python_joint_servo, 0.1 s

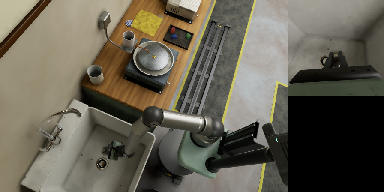R joints -18 63 22 106 -143 42 -33, 574 315 721, 69 16 -71, 23 -97 0, 19. Torso joints 514. Base. Camera 378 434 2116, 8 -39 -92, -92 -39 9
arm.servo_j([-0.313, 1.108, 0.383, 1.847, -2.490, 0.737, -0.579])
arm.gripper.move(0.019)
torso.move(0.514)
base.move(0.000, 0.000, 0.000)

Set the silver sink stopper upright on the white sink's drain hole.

arm.servo_j([-0.314, 1.126, 0.382, 1.837, -2.502, 0.742, -0.572])
arm.gripper.move(0.001)
